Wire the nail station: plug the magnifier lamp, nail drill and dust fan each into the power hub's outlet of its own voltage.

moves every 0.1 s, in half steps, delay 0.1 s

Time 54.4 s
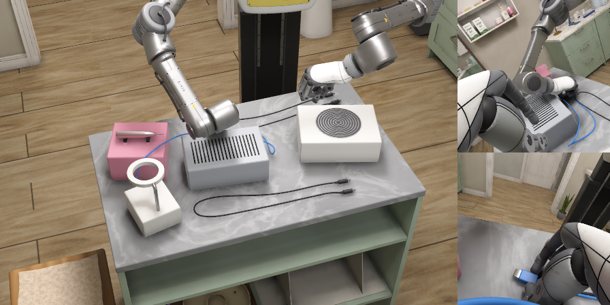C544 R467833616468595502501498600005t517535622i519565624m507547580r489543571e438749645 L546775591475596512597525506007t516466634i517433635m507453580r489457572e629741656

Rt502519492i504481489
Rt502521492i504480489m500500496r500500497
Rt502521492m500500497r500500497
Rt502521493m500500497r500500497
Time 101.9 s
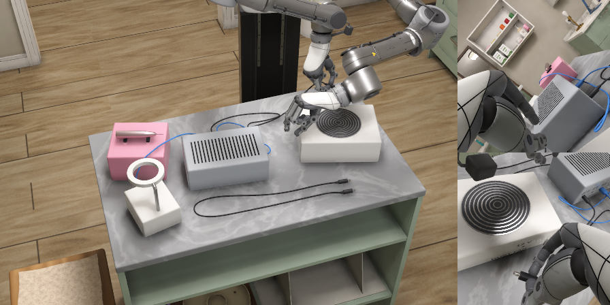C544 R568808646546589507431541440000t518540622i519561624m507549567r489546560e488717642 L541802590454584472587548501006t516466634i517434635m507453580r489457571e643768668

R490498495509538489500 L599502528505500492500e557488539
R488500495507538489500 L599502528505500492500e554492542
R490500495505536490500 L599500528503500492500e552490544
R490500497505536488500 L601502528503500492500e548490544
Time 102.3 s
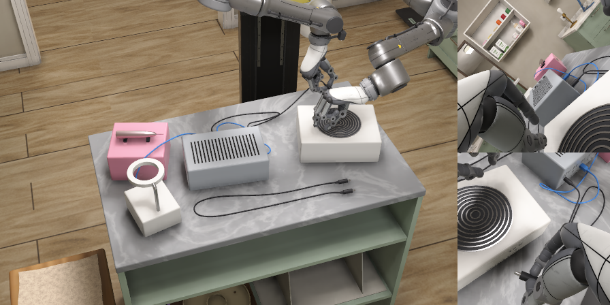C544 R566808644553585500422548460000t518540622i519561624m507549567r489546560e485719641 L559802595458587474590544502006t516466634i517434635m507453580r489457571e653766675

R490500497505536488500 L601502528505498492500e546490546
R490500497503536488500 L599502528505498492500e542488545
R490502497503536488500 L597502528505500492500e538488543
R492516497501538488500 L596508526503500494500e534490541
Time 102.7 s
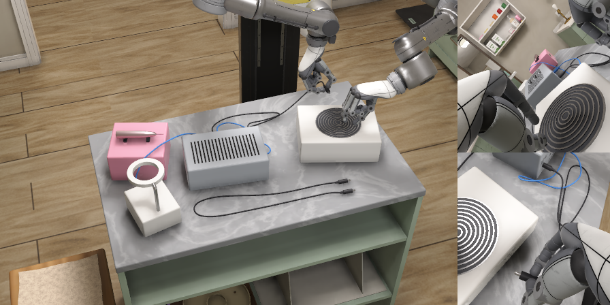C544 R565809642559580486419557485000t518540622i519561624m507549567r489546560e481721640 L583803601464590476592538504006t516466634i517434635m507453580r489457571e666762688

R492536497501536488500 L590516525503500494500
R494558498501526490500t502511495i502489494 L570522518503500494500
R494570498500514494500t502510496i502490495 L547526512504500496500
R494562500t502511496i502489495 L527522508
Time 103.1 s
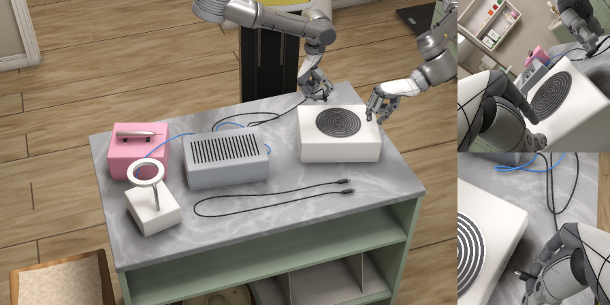C544 R564819641560576475422562500000t518540622i519561624m507549567r489546560e482729639 L598808604467592477593535505006t516466634i517434635m507453580r489457571e671762694

R496540502t502514494i503487493 L517516507502500498500
R496518504500500500500t502516493i503485492 L508506505
Rt502511496i502490495
Rt501510496i500490495
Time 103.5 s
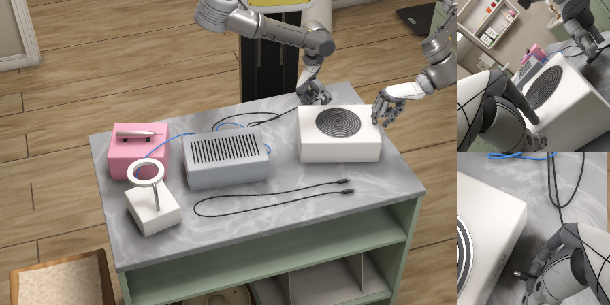C544 R564825641560576474422562501000t518540622i520561624m507549567r489546560e482733638 L601810605467592478594535506006t516466634i517434635m507453580r489457571e671762696

hold
R500498500
R500498498502502500500 L498502502
R498498494502504500500 L498504502
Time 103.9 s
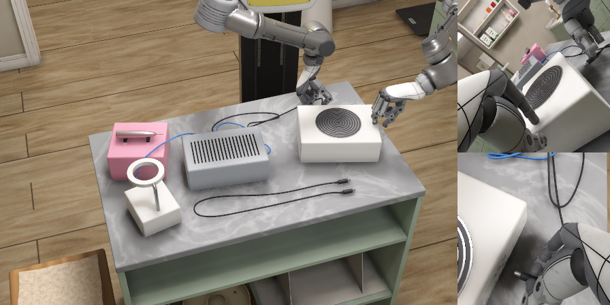C544 R564825641560576474422562501000t518540622i519561624m507549567r489546560e483733638 L601810605468592478594534506006t516466634i517434635m507453580r489457571e671762696

R497496488504506500500 L496508502
R497496484506506500500 L496510502i500499500
R497498484506506500500
R497498488504504500500
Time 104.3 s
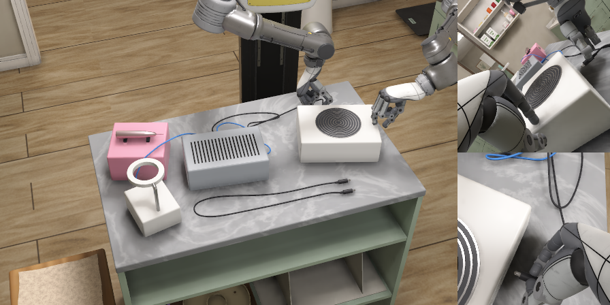C544 R564825638559577475422562506000t518540622i519561624m507549567r489546560e481734638 L601810605467592478594535506007t516466634i517433635m507453580r489457571e671763696

hold
hold
R498500500500502500500
hold
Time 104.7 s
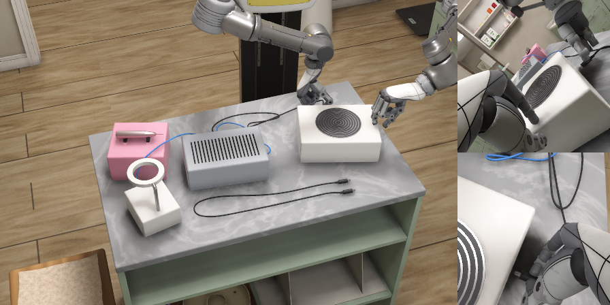C544 R564825637559577475422562508000t518540622i519561624m507549567r489546560e481735638 L601811605467592478593535506007t516466634i517433635m507453580r489457571e671763696

hold
R498498500 Li500499501
R498498498498498500500
R498498496496498498500
hold
R496500496498500500500
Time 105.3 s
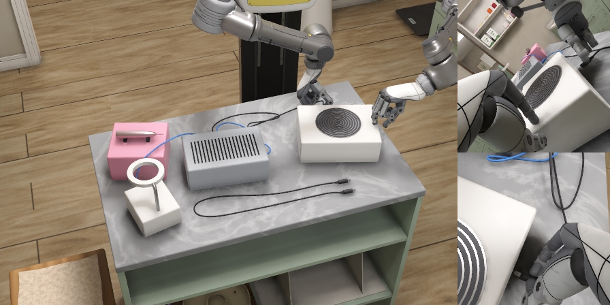C544 R564825637559577474422562507000t518540622i519561624m507549567r489546560e481735638 L601810605467592478593535506007t516466634i517433636m507453580r489457571e671763696

R496500494498500500500
R497498492 Li500498500
R497498492
Rt502511495i502490495m500499500
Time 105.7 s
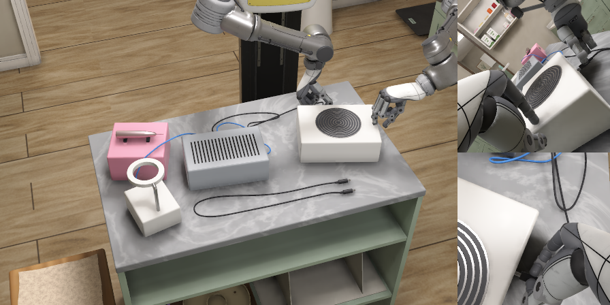C544 R563825635559576473422562506000t518540622i519561624m507549567r489546560e481734638 L601810605467592478593535506007t516466634i517433636m507453580r489457571e671763696

Rt502514494i503488493
Rt502516493i503485492
Rt502518492i503483491
R500498494t503521490i503481489
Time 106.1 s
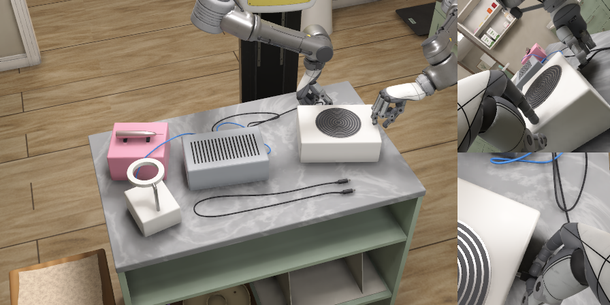C544 R563825635559576473422562506000t518540622i520560623m507548567r489546560e480734638 L601811605467592478593535506007t516466634i517433635m507453580r489457571e671763696

R499498490t503522489i504480488 Li500498501
R497500486t503523489
R497500484t503522489
R499500482t503522489
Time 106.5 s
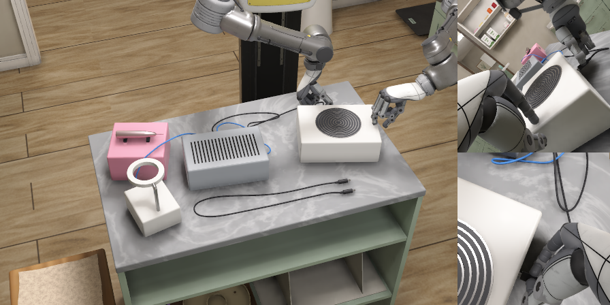C544 R563825634559576473422562506000t518540622i519560623m507548567r489546560e480735638 L601811605467592477593535506007t516466634i516432635m507453580r489457571e671763696

R499500482t503523489 Li500499501
Rt503522489
Rt503522489
Rt503522489
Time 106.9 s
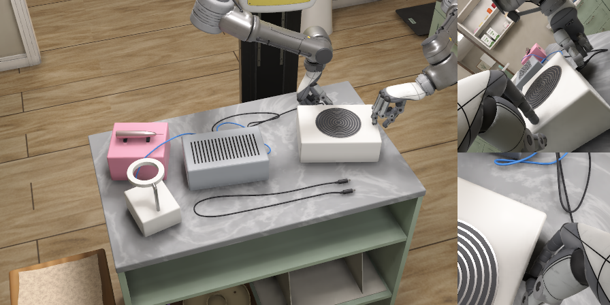C544 R563825633559576473422562506000t518540622i519560623m507548567r489546560e480735638 L601810605467592478593535506007t516466634i516432636m507453580r489457571e671763696

Rt503522489 Li500499500
R498498494t503522489 L496510500
R498498498t503522489 L496512500
R498498500t503523489
R498498504t503523489
Rt503522489
Rt503520490i504482490
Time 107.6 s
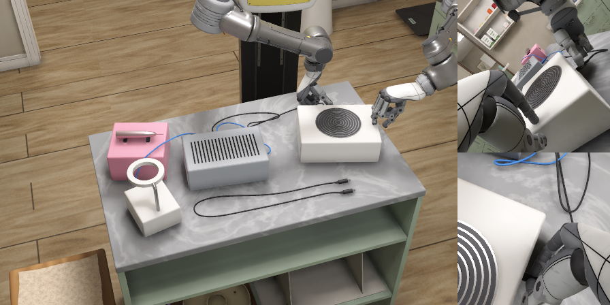C544 R563825633559576473422563506000t518540622i519560623m507548567r489546560e480735638 L601811605467592478593535505007t516466634i516432636m507453580r489457571e671764696

Rt502515493i502487493m500501500
Rt502510495i502492496
L498498500500500500500
hold
Li500500499
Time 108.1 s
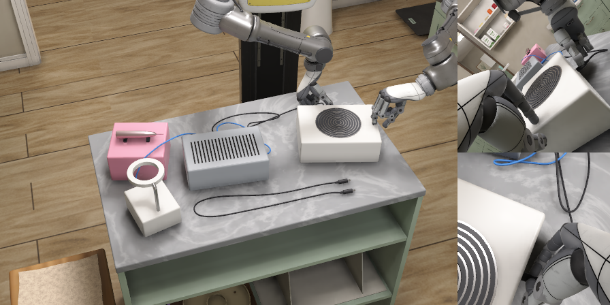C544 R563825633559576473422562506000t518540622i519560623m507549567r489546560e480735638 L601811605466592478593536505007t516466634i516432636m507453580r489457571e671764696

Li500501499
hold
Rt501507497i500494497 Lt500503500i500498500
R498498500t500502499i500498499
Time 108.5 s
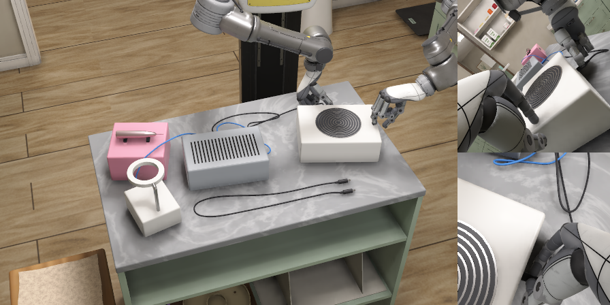C544 R563825633559576473422562506000t518540622i520561623m507549567r489546560e480734638 L601811605466592478593536505007t516466634i517432635m507453580r489457571e671764696

R498498498t500499500i501500500 Li500497500
Ri501501500
Rt500499500 Li500499500
Rt500499500i500501500
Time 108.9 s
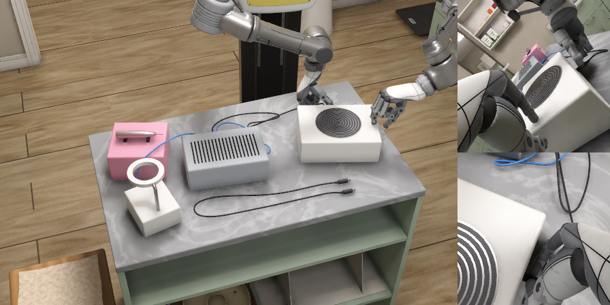C544 R563824633559576473422562506000t518539622i520562624m507549567r489546560e480734638 L601811605466592478593535505011t515469634i517430635m507453580r489457571e671763696

R496496504t499496500i499504500
R491488509t499495500i498506500m500499505r500498504
R485474515m500499506r500499506
R480452520m500500506r500499506 L496492504500500498500
R480434520m500500506r500499506 L498480506500500496500
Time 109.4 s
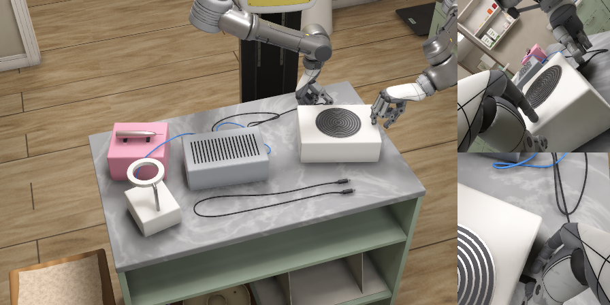C544 R561821635559576473422562506008t517534622i518568624m507548572r489545564e477731638 L601811605466592478593535505011t515469634i517430635m507453580r489457571e671763696

R485424513m500499506r500499505 L502460506
R493426507r500499504 L505450508
R498444502m499499503 L505454508
R500464500 L502468506
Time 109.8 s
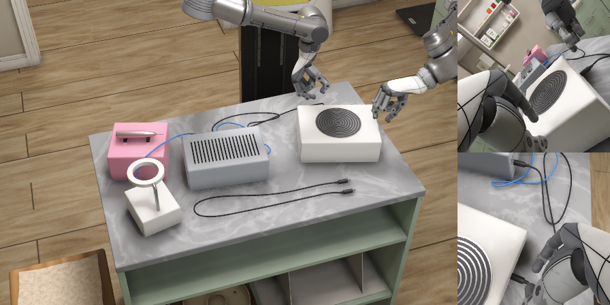C544 R559806637559576473422563506008t517534622i518569624m507547579r489544570e474722640 L602803606468592478594534506011t515469634i517430635m507453580r489457571e673759697

R500482500r500500501 L500484502
Rm500500501
R498498502 L498498502
hold
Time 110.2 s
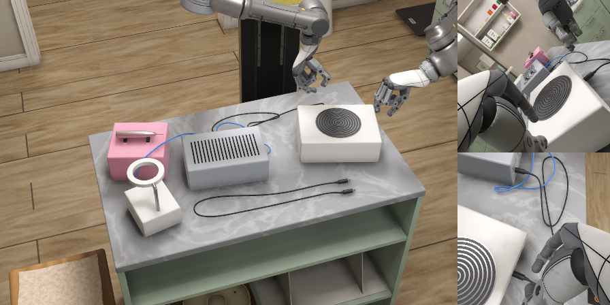C544 R559803636559576473422562506008t517534622i518569624m507547580r489544571e473721640 L602800606468592478594534505011t515469634i517430635m507453580r489457571e673758697

R498498502500498500500 L498496504t500498500i499501500
R498496494500494502500t500503499i500496499m500500499r500500499 L498494506t500499500i499499500
R499492484500486506500t500499500i500499500m500501500r500499500 L499492508t501490498i501509498m500500498r500500499
R500486470499478508500t500499500r500499500 Lt500499500i500501500m500500499r500501500
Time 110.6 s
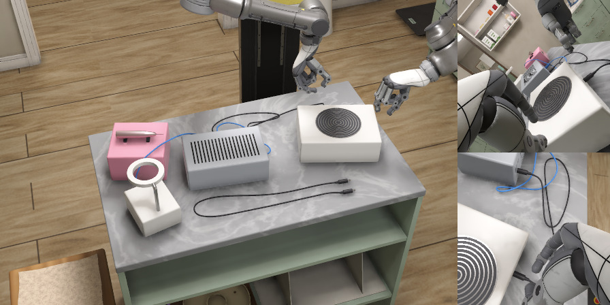C544 R559803635559577476421561503006t517535622i518567623m507547579r489543571e473721640 L602800607468592478594534505008t516466634i517431635m507453580r489457571e673758698

R501484460499472510500t500499500m500500501r500500501 Lt500497500i500502500r500500499
R502488454499468512500 Lt500489497i501509497m500500498r500500498
R502494452497464514500t500501500r500501500 L496498502t500502501i500499501m500500501r500499500
R502498450495464512500 Li499497501r500500501
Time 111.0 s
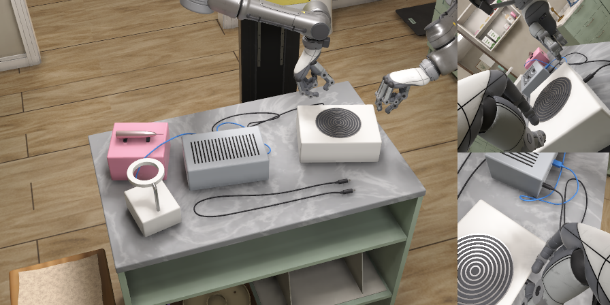C544 R560801628556582487417555487008t517534622i518568624m507547580r489543572e473720640 L602799607468592478594534505000t517458633i518438633m507453578r489457570e674758698

R502498452495464512500 Li499494502
R502498452495464512500
R502496452493464513500 Lt500501500
R502496452491464511500
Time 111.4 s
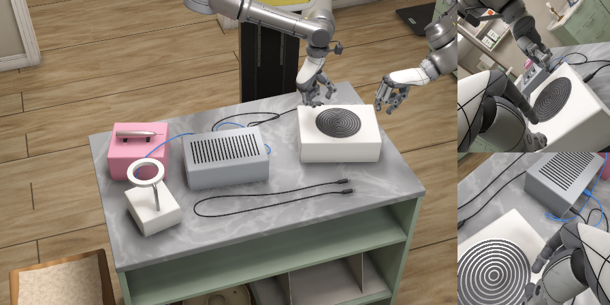C544 R561801617550587499419546464007t517534622i518568624m507547580r489544571e476720640 L602799607468592478594534505007t516466635i517433635m507453580r489457571e674757698

R504498452491464511500
R504498453491464511500
R502498454489464509500
R502496452489464507500
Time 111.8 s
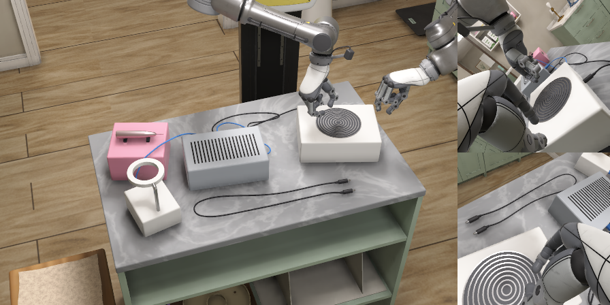C544 R561801607542591506428537441007t517534622i518568624m507547580r489544571e478721640 L602799607468592478594534505007t516466635i517433635m507453580r489457571e674757698

R502498452487464507500
R502498454487464507500
R502498456487464507500
R504496453486464505500
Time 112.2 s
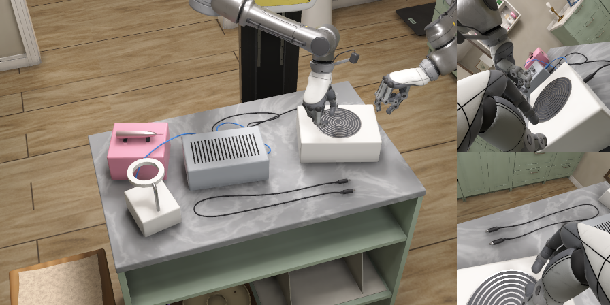C544 R562801596534594509447527420007t517534622i518568624m507547580r489544571e480722640 L602799607468592478594534505007t516466635i517433635m507453580r489457571e674757698

R504498453486464505500
R502498456486464503500
R502498456484464503500
R502496454484464501500
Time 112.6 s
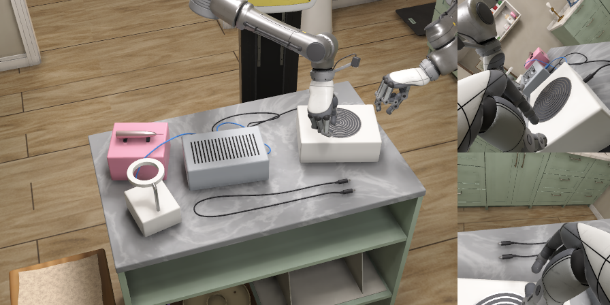C544 R563801586527596509469518407007t517534622i518568624m507547580r489544571e479724639 L602799607468592478594534505007t516466635i517433635m507453580r489457571e674757698

R502498454484464501500
R502498454486466499500
R502498456486464497500
R502498456486464495500
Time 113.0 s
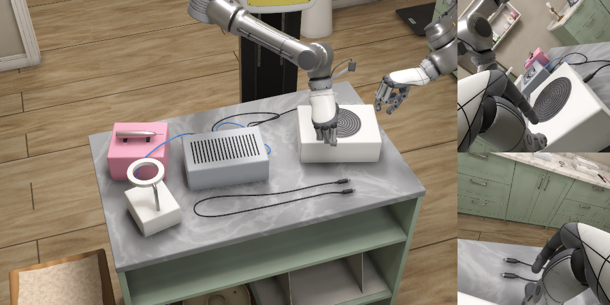C544 R564801577524597507490509401007t517534622i518568624m507547580r489544571e478727639 L602799607468592478594534505007t516466635i517433635m507453580r489457571e674757698

R501508458486464495500
R501534460486468495500
R499564466488472495500
R500586480492482497500
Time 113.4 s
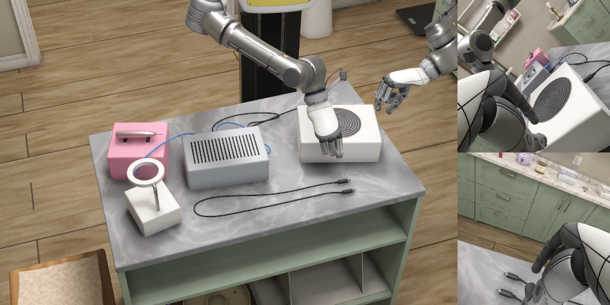C544 R564805568524597504515500401007t517534622i518568624m507547580r489544571e476735638 L602799607468592478594534505007t516466635i517433635m507453580r489457571e674757698

R499588492496492496500 L498498502
R500570502
R498544504
R496520504
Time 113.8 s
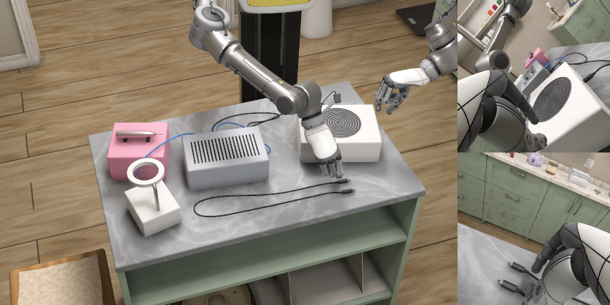C544 R564821566525597503521498402007t517534622i518568624m507547580r489544571e477747638 L602799607468592478594534505007t516466635i517433635m507453580r489457571e674757698

hold
hold
hold
R506506503
R514516505
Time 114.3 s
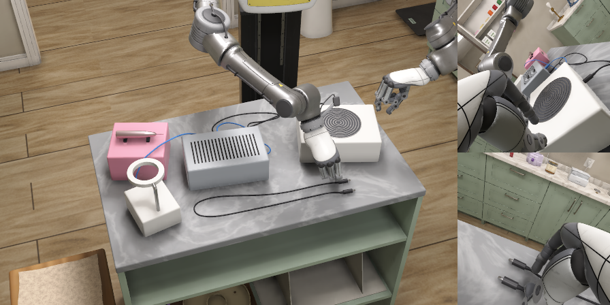C544 R564823566526597503521497402007t517534622i518568624m507547580r489544571e477749638 L602799607468592478594534505007t516466635i517433635m507453580r489457571e674757698

R521530508
R519534506
R515532507
R506522503
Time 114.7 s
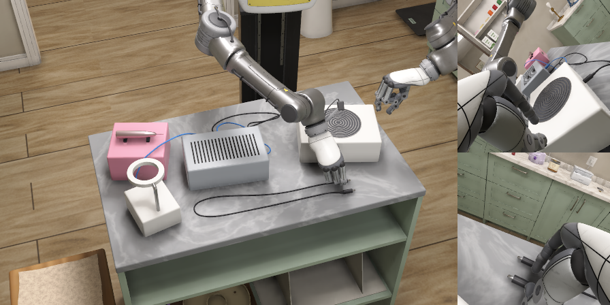C544 R569830566526597503521498402007t517534622i518568624m507547580r489544571e483754639 L603799607468592478594534505007t516466635i517433635m507453580r489457571e674757698

R502518506
R500514504500500498500
R500508504
hold
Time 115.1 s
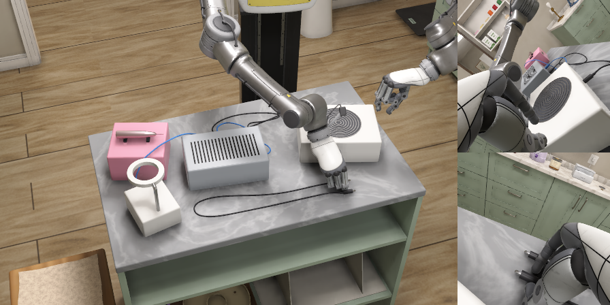C544 R570833567526596503521497402006t517534622i518567624m507547580r489544571e484756639 L602799607468592478594534505007t516466635i517433635m507453580r489457571e674757698

hold
Ri500499501
Rt500504501i500496501
hold
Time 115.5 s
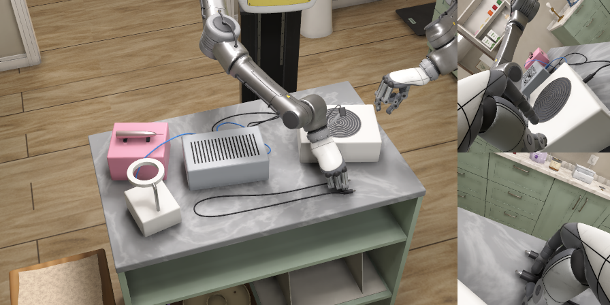C544 R570833567527596503521497402006t517535622i519567623m507547580r489544571e484757639 L602799607468592478594534505007t516466635i517433635m507453580r489457571e674758698

Ri500495500
Rt501505500i501495500
Rt500501500i500499500
Rt501509497i502492496m500500499r500500499
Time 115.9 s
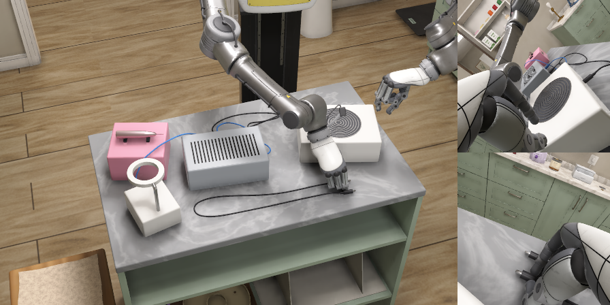C544 R570833566526596503521497402000t518538622i519563624m507547580r489544571e485757639 L602799607468592478594534505007t516466635i517433635m507453580r489457571e674758698

Rt502516493i503484491m500500497r500500497
Rt502522490i504479487m500500496
R498502504t502521491r500500497
Rt502521491m500500497r500500497
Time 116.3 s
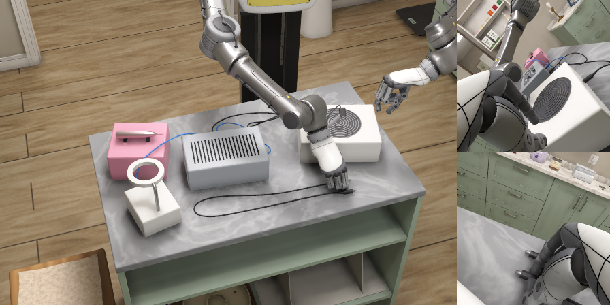C544 R570833566526596503521497402000t518540621i520561623m507547577r489544569e485757639 L602799607468592478594534505007t516466635i517433635m507453580r489457571e674757698

Rt502521491m500500497r500500497
Rt502521491m500500497r500500497
R498498504t502520491m500500497r500501497
R498484504t502520491m500500497r500501497
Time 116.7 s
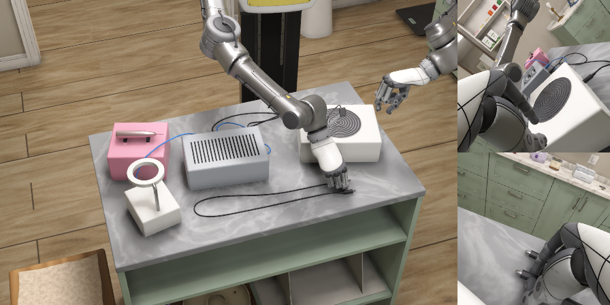C544 R570833566526596503521497402000t518541621i520561623m507547574r489544565e485757639 L602799607468592478594534505007t516466635i517433635m507453580r489457571e674757698

R498464504t502520491m500500497r500501497
R498430504t501516494i502485492m500500497r500501497
R496404504t501510497i502490496m500500497
R493388507500502500500t501510497i502490496m500501498r500501498
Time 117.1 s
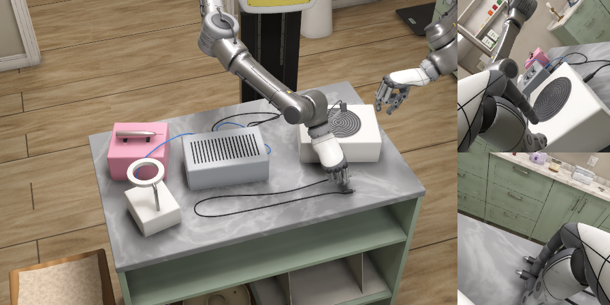C544 R570827567526596503521497402000t518541621i519561623m507547570r489545561e483752639 L602800607468592478594534505007t516466635i517433635m507453580r489457571e674757698

R483386509502506502500t501512495i502488494
R461404519506516502500t501515494i502485492m500502499
R438426531508526501500t502517493i504483491
R421458539510534501500t502519492i504481489e448434506
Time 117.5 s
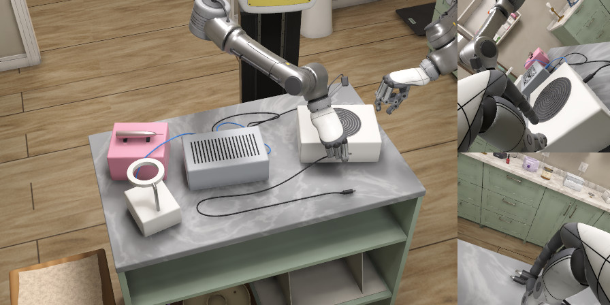C544 R566806568526596502515498401000t518540622i519562623m507548568r489546560e477737638 L603799607468592478594534505007t516466635i517433635m507453580r489457571e674757698

R415482541512538501500t502521490i504480487
R415498543514540501500t502521490
R415500543514540501500t502522490i504479487
R413500541512538501500t502522490
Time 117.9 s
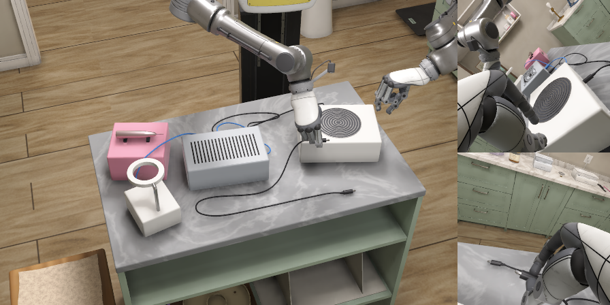C544 R548801577528596502486506401000t518541621i520561623m507549567r489546560e462723640 L602799607468592478594534505007t516466635i517433635m507453580r489457571e674757698

R411500541512538499500t502521491 L496498502
R411500543512538499500t502521490 L482498499498500502500
R413500543514540497500t502521490 L465500495e488504481
R413500541512540497500t503522490 L439502489500500502500
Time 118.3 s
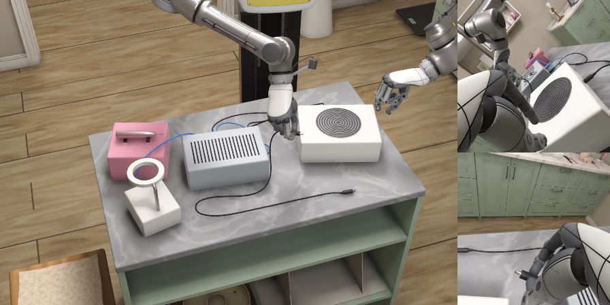C544 R531801585530595501460514409000t518541622i520561623m507549567r489546560e450719644 L600799607467592477593535505007t516466635i517433635m507453580r489457571e673758697

R411500541512540497500t503522490 L418502483500498504500
R411500541512538495500t503521490 L400504478
R413502543511538493500t503521490 L396506476498500504500e455518443
R413502543509540493500t503521490 L392504477497500506500e451516442
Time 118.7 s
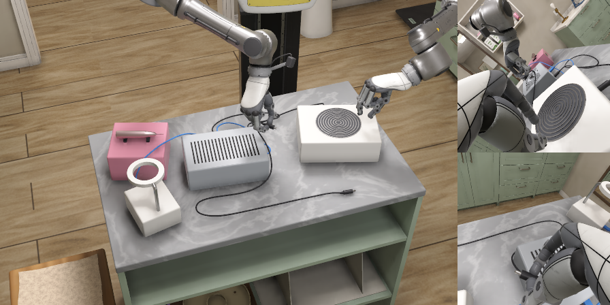C544 R516801592533594500440521422000t518541622i520561623m507549567r489546560e441717647 L586801604465591478593537506007t516466635i517433635m507453580r489457571e668760690

R413500543509540493500t503521491 L392504477e449514444
R413500543509538493500t503521491 L392504479498498506500e443518442
R411500545509538493500t503521490 L390504479498500506500e439516443
R411502545507540493500t503522490 L392506477498500506500
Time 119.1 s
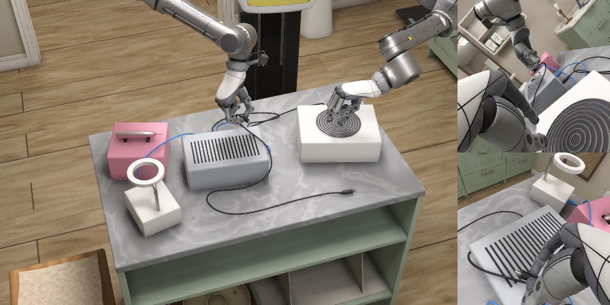C544 R499801600538592495423529443000t518541622i520561623m507549567r489546560e428715654 L564802598462590477591540506007t516466635i517433635m507453580r489457571e658762679

R413502545507540491500t503522490e441498543 L392504477497498506500
R415506543505540492500t503521490e441498545 L394504477497498506500
R417516543505538492500t503521490e443506545 L394506479498498506500
R431550538503532492500t503519491i503481489e458524530 L396510476498500506500
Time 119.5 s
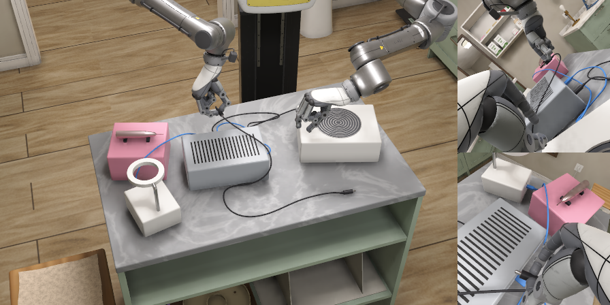C544 R482801609542590487413536467000t518541622i520561623m507549567r489546560e414714664 L542803593458588477590544506007t516466635i517433635m507453580r489457571e645765668

R448580528503524494500t502517493i502483491 L402520478
R473592516502514498500t502512496i502488495r499501500 L424526480498498504500
R491584507i501488494 L447528486
R502562504t502514494i500485492 L467522493
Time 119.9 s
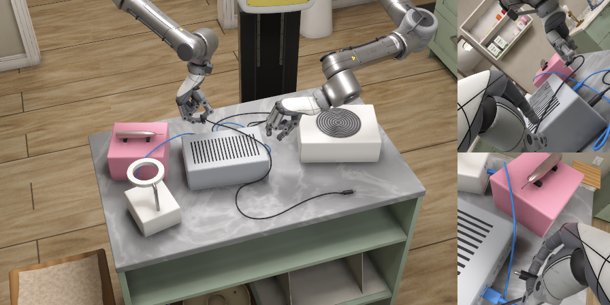C544 R471815614543588481410541484000t518541622i522561624m507549567r489546560e408721667 L522807588456587477588547505007t516466635i517433635m507453580r489457571e629769660

R502540506t503516493i502483490 L480512498496500502500
R500518504t503519492i503481489 L492504501
R500504504500500500500t503514495i503486493 L498500502
R502498502t502509496i502490495
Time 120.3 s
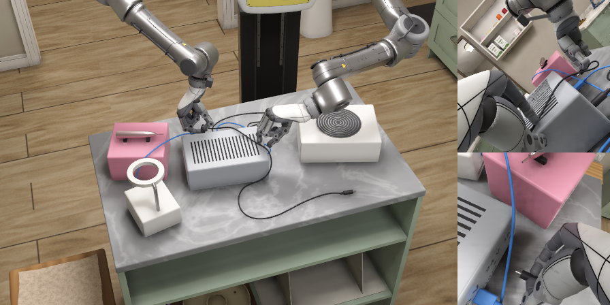C544 R470825614543588481410540484000t518541622i519561624m507549567r488547560e409726665 L516810587455586476588548505007t516466635i517433635m507453580r489457571e624772659

hold
hold
L502498504
hold
